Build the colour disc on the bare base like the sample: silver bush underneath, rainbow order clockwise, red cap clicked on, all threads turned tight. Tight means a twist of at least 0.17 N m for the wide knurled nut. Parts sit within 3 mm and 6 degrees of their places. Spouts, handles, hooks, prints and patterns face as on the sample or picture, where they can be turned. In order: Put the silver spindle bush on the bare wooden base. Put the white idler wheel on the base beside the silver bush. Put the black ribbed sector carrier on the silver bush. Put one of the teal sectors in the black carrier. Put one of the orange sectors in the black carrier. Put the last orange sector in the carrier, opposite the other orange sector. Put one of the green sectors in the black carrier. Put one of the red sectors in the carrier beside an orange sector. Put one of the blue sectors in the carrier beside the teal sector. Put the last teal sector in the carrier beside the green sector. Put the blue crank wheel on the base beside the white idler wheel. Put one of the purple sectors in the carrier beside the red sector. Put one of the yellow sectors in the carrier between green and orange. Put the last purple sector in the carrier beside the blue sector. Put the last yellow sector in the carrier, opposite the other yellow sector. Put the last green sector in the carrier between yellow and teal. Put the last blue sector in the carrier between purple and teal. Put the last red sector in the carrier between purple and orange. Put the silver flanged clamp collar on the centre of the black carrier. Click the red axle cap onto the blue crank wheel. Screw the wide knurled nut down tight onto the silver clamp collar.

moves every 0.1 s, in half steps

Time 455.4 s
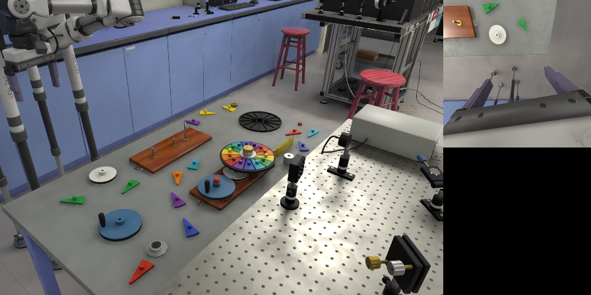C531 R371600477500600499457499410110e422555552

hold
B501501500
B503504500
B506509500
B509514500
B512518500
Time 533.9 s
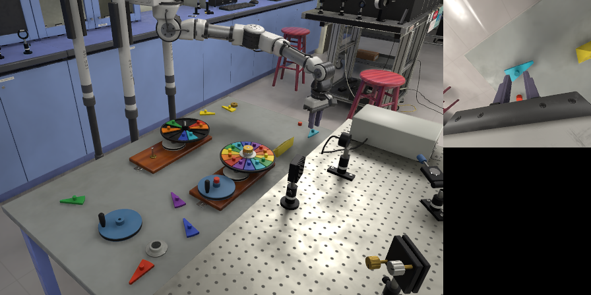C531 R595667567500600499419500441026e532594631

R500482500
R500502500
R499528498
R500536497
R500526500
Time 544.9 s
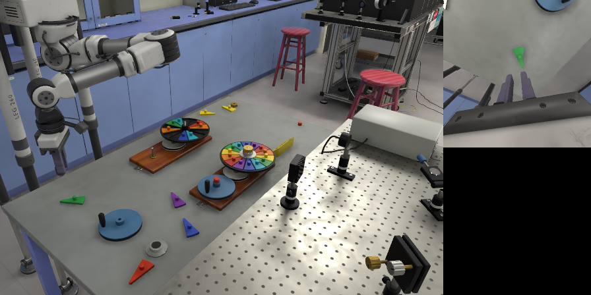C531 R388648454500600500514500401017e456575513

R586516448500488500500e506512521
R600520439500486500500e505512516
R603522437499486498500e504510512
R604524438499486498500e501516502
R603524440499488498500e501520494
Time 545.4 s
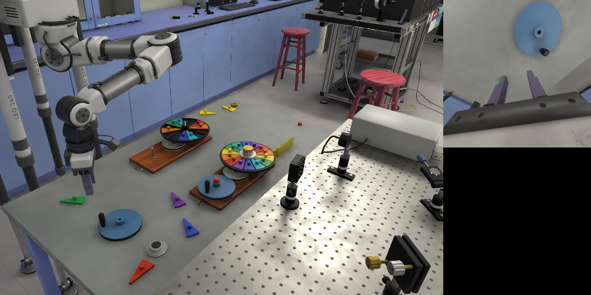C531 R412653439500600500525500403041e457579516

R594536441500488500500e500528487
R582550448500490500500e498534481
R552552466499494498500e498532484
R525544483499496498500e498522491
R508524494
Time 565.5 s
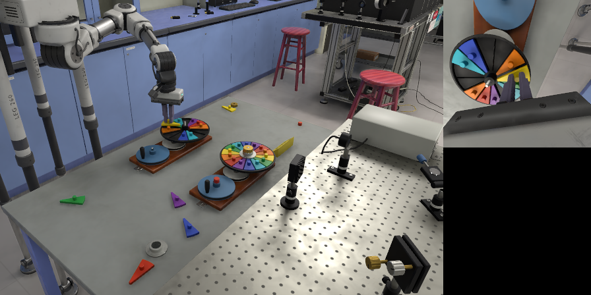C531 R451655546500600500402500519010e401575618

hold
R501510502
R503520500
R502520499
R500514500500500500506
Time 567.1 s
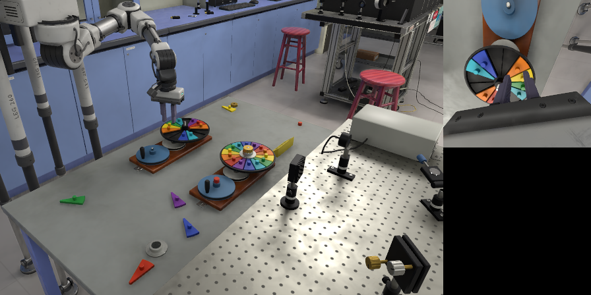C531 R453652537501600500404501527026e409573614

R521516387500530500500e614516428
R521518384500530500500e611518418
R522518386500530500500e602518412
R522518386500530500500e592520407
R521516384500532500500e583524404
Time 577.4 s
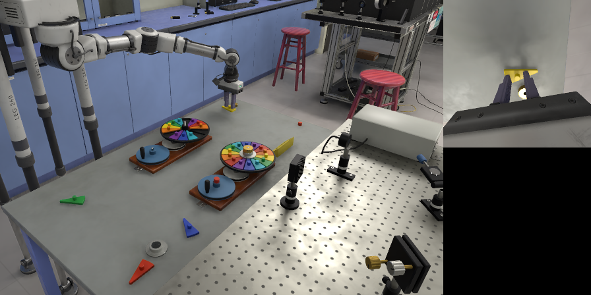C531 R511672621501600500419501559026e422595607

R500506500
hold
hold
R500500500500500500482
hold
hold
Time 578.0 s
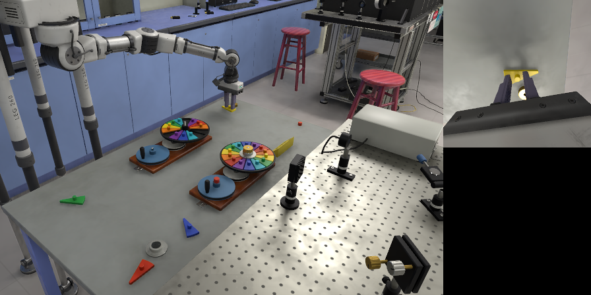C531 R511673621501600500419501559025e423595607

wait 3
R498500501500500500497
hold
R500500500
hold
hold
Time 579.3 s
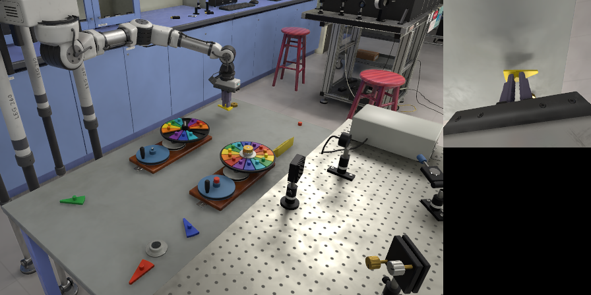C531 R505665606501600500415501552010e417588611

R459462387500484500500e476460514
R460464384498482501500e485462507
R460464384498482501500e497464500
R460464384498482501500e502468496
R458462385498482501500e508466491
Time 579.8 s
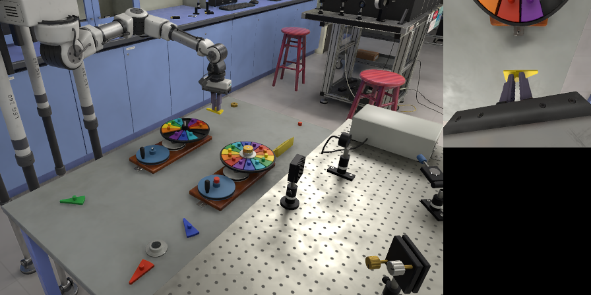C531 R495655575501600500408501538010e413578612

R458464385498482501500e513470487
R461462386500484500500e519468482
R461466386500484500500e525470477
R462472390498484501500e530474474
R467498409498486501500
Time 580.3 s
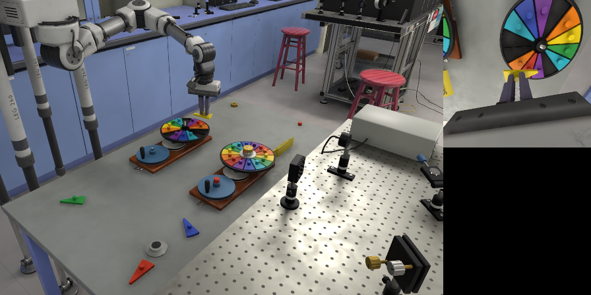C531 R484647546501600500403501524010e418570608

R475526433498490501500
R487542464498494501500
R496544488
R500528500
hold
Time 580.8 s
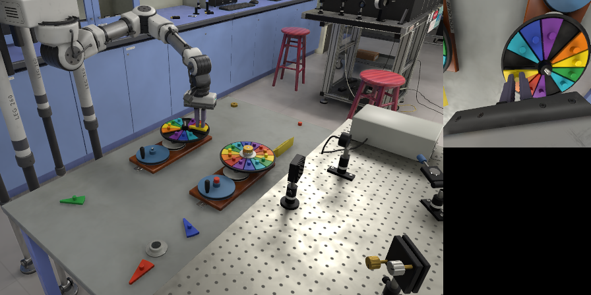C531 R482655539500600500402500520010e423574605

hold
hold
R500508500
R500518500500502500500
R500520500
R500514500500500500506e505500496
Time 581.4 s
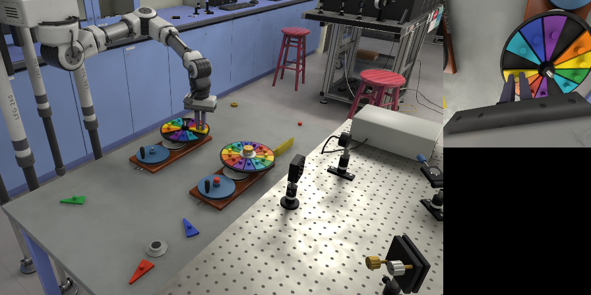C531 R482659539500600500402500521010e424576605

R500508500
hold
hold
hold
hold
R499480498500500500510
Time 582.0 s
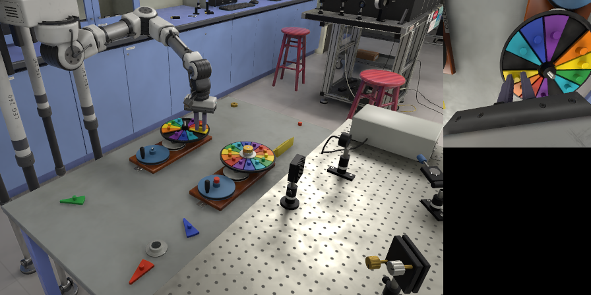C531 R482659539500600500402500520016e424576605

R495460494
R477444475500498500500
R457442452500496500500e501460489
R436464431500492500500e511466481
R423490418500490500500e523482474
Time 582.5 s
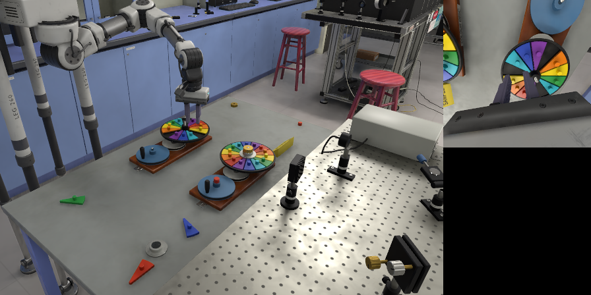C531 R473647530501600500401501517026e424568603

R418508412500492500500e534494468
R418514412500492500500e542498462
R416516413500490500500e548504452
R416516413498490501500e552506444
R415516414498490501500e554504437
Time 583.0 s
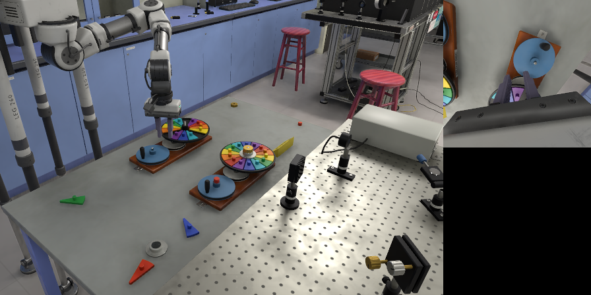C531 R453650509501600500400501510026e435567592

R413516416498490501500e558506421
R413514416500490500500
R414514417500492500500
R414516417500492500500
R413516418498490501500e547518379
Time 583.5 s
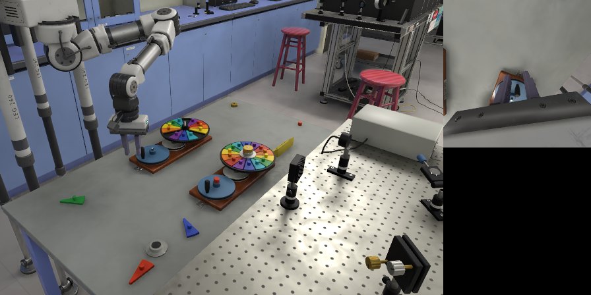C531 R431654486501600500400501501026e451571567

R413516418498490501500
R411516420498490501500
R411516420500490500500
R412518421500490500500e507526357
R415526424500492500500e496526363
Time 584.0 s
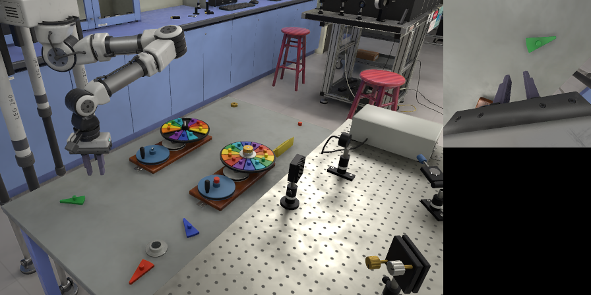C531 R407659464501600500400501492026e458578530

R424534433498492501500e485532377
R447536452498494501500e486536417
R471534477e490528455
R490520490
R498508497
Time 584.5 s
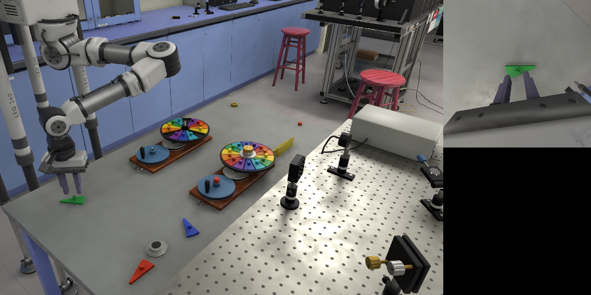C531 R393667451501600500401501487026e456585511

hold
hold
hold
hold
R500508500
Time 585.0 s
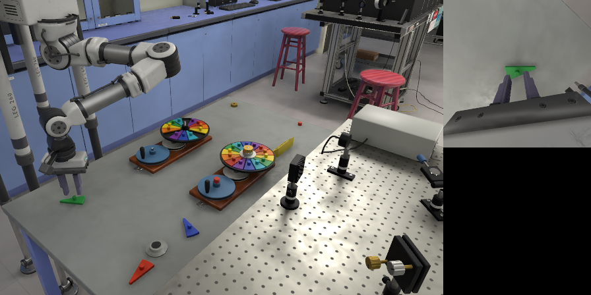C531 R392668451501600500401501487026e456585511

R500518500
R500522500
R500518500
R500512500
R500508500
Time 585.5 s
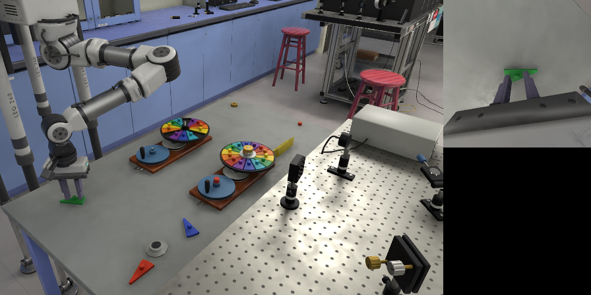C531 R393672451501600500401501487026e456588510

R500508500
R500506500
R500504500
hold
R500500500500500500482
hold
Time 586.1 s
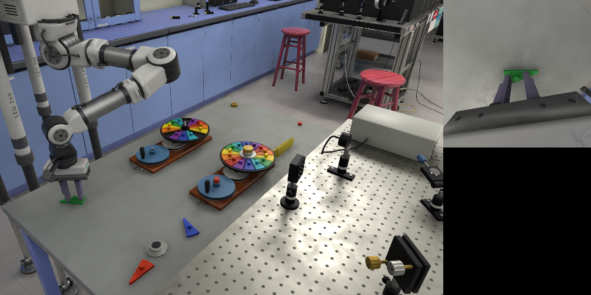C531 R393674451501600500401501487026e456589510

hold
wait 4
R500500500500500500497
hold
hold
R504480502
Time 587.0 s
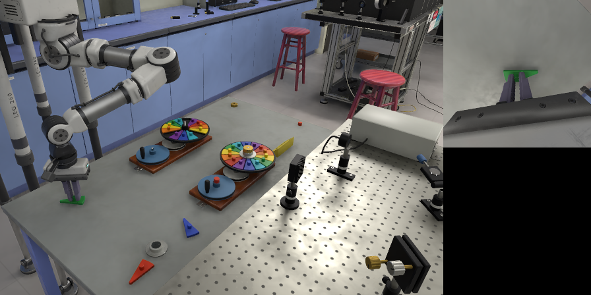C531 R393674451501600500401501487010e456588510

R509460508500502500500
R529444528500508500500
R550436547500512500500
R571446564500518500500e513444617
R579462575500520500500e504452634
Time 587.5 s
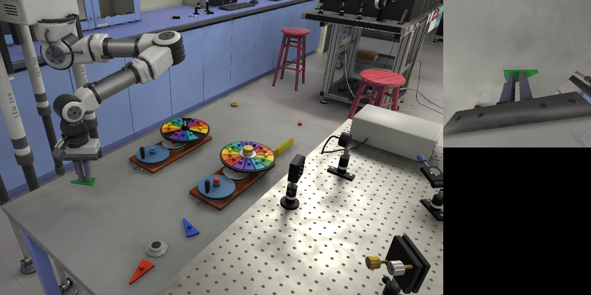C531 R403660460501600499400501496010e458578528

R586474580500522500500e492462641
R586478580500522500500e481466640
R586480580502522499500
R586480580502524499500
R587480582501524502500
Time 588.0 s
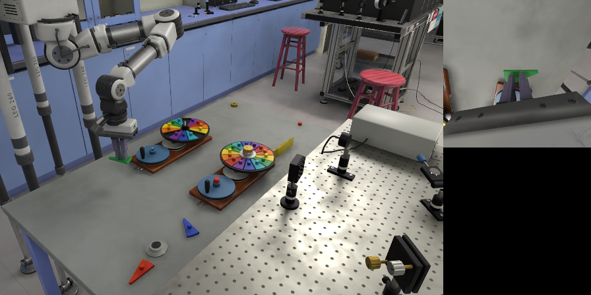C531 R425654482501600499401501517010e452569565

R587480582500522500500
R586480580502522499500e442478597
R586480580502524499500e440480583
R586480580502524499500e443486573
R587480582500522500500e446494563
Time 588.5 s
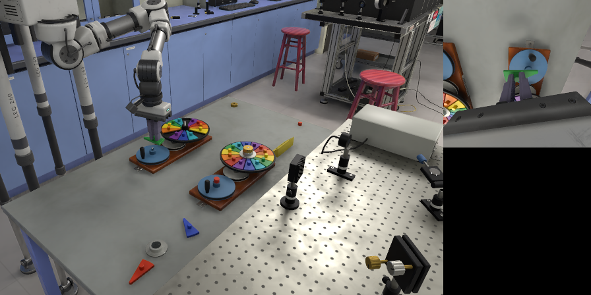C531 R448648504501600500407501537010e436565590

R589480580500522500500e451496554
R586480580500524500500e456502545
R586486580502524499500e466506534
R585496578502522499500e476510524
R573524567502518499500e488522517
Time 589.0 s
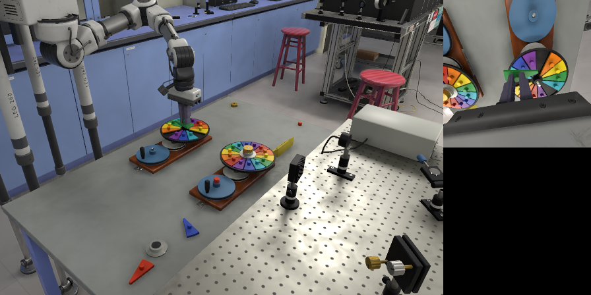C531 R469644523500600500415500553010e426566602

R555550554500516500500e499534508
R531556529
R512546509
R502524499
R499508498
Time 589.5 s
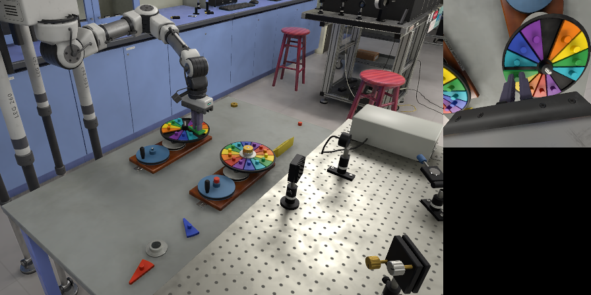C531 R479655533500600500420500561010e426573603

hold
hold
R500508500
R500518500502502499500
R500520500
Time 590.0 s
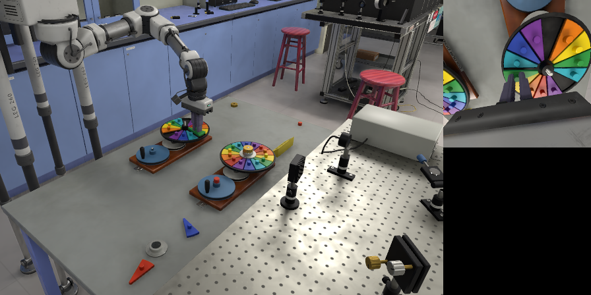C531 R479657533501600500421500561010e426574603

R500516500500500500506
hold
hold
hold
hold
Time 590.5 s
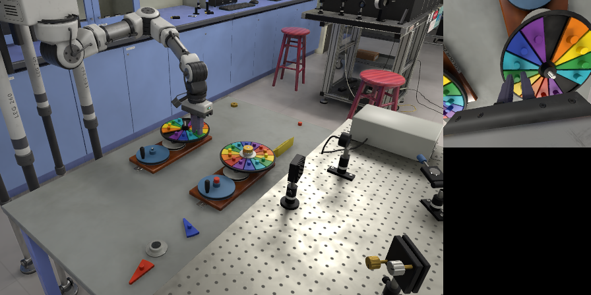C531 R479659533501600500421500561016e427576603

hold
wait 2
R500482500
R499464496500502500510
R500458480e507476489
R499468457500504500500e521482478
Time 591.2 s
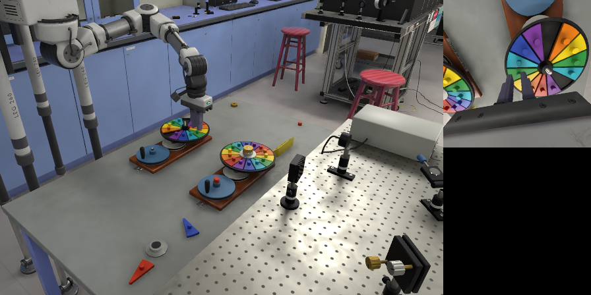C531 R479652530501600500422501562016e427573602

R502488425500508500500e545496457
R502506396500512500500e565506434
R501514382500514500500e571512421
R500516380500514500500e567516417
R501514382500514500500e562516410
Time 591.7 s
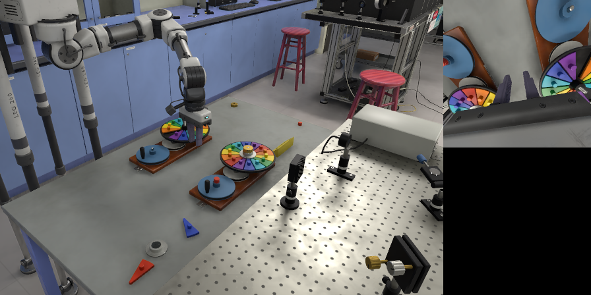C531 R479654502500600500429500570026e442574585

R503514381498514501500e557520404
R503516381497514500500e550522402
R503516381499512498500e543522400
R501514382499512498500e537522395
R501514382500514500500e528518394
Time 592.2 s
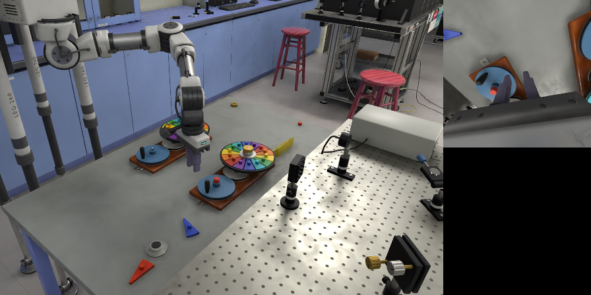C531 R480658470500600500438500579026e455579558

R501514382500514500500e522520389
R501516382499514498500e515524386
R503516381499514498500e506524388
R503516381499514498500e498524384
R502516386499512498500e491520385
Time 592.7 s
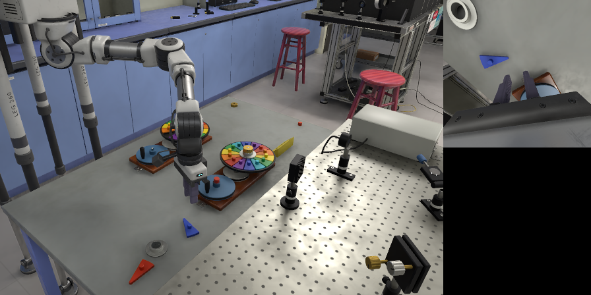C531 R480662438500600500449500586026e459585527

R502518396499510498500e482524397
R503522426499508498500e483520424
R501526459
R503518485499502498500
R502506496
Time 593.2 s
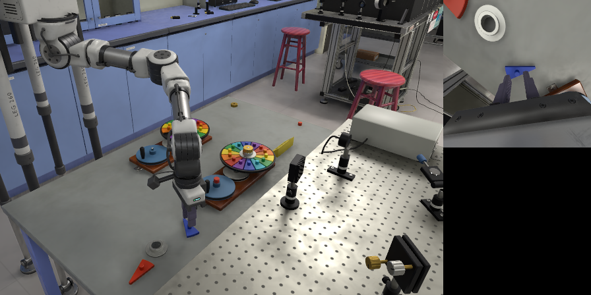C531 R481667424501600499453501588026e455590510

hold
hold
R500510500
R500518500
R500522500
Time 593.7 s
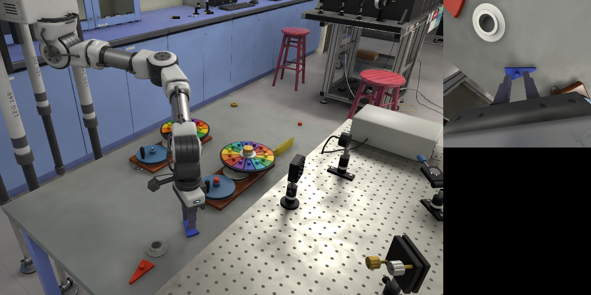C531 R481669424501600499453501588026e455591510

R500520500
R500518500
R500514500
hold
hold
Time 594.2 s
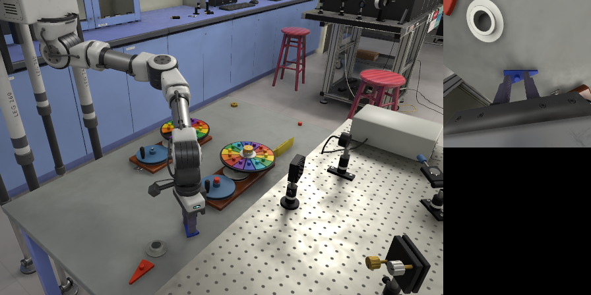C531 R481673424501600499453501588026e455594509

R500500500500500500482
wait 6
R500500500500500500497
hold
hold
R500482503500498500500
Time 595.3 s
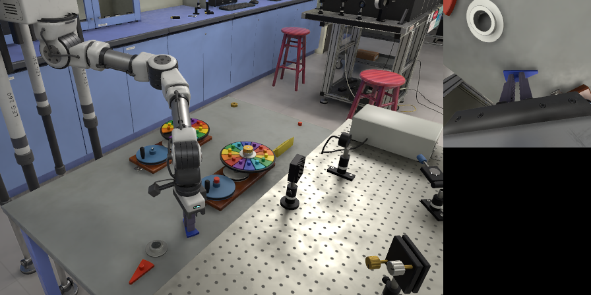C531 R481673424501600499453501588010e455594509

R500464510500494500500
R497458541500476500500
R492464577500456500500e520466586
R490468604498442501500e520464609
R489474615498434501500e513472620
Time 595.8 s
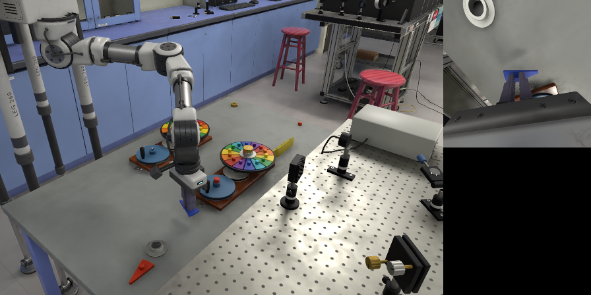C531 R479664438501600499430502572010e459587525

R487478620501430502500
R487476620501430502500e493468617
R487478620501432502500e485468616
R487476620501432502500e476468615
R487476620501430502500e470470610
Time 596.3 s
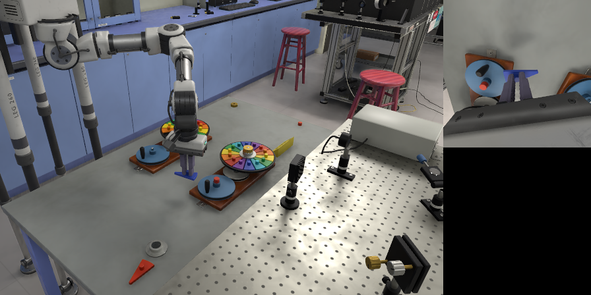C531 R476658467501600499403501523010e456579557

R487478620501430502500e461472609
R487476620500432500500e451470610
R487476620500432500500e445474602
R489476618501432502500e439472597
R489478618501432502500e432476592
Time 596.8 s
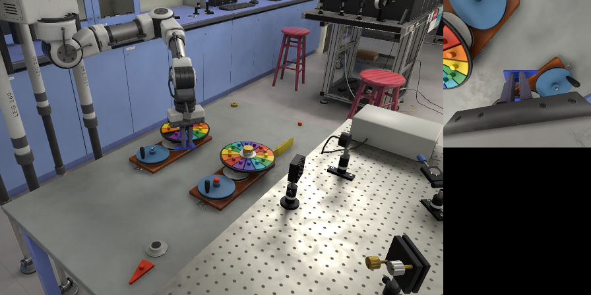C531 R473652498501600500408501461010e442572585

R489478618501432502500e426476587
R488478617500432500500e418474583
R488478617500432500500e413472574
R488478617501432502500e408474570
R489478618501432502500e407478560
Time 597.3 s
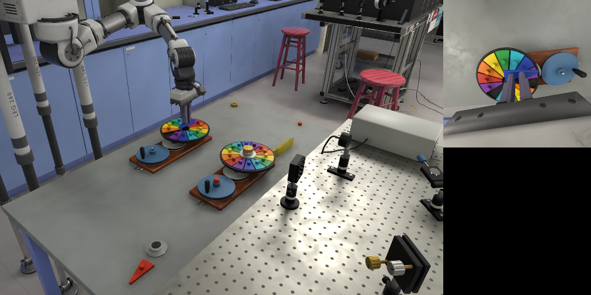C531 R470646530501600500449501414010e420565606

R489478615500434500500e407476550
R489488603500442500500e419480539
R490502584501452502500
R495532552501470502500
R499556521500488500500
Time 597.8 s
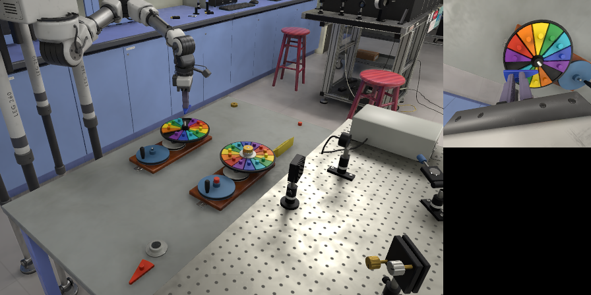C531 R467644557500600500499500400010e401563616

R500560503
R500548500e512518499
R500526500e508504497
R500508500e503504500
hold
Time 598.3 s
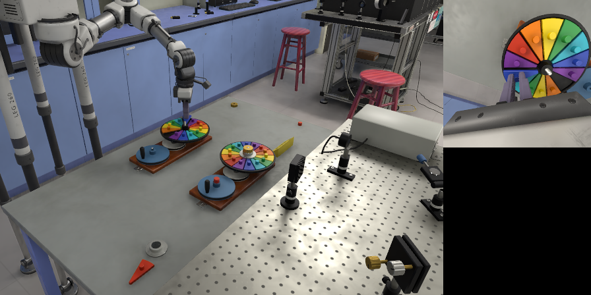C531 R467655558500600500502500400010e403568616

hold
R500510500
R500518500
R500518500
R500514500500500500506
